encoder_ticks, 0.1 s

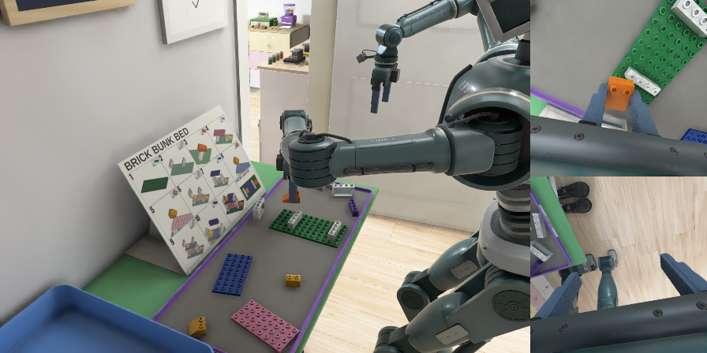R joints -29 129 30 120 118 -69 44, 380 -276 229, 0 0 -100, 0 -100 0, 110. L joints 83 32 -94 92 -95 83 -96, 479 131 79, -2 1 -100, -40 92 1, 30. Torso joints 389. Base. Camera 54 998 675, 45 -75 -49, -86 -51 -1
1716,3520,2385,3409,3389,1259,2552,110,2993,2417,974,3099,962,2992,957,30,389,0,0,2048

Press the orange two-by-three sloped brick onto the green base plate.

1716,3520,2385,3409,3389,1258,2552,110,2993,2429,971,3097,961,2989,841,20,389,0,0,2048
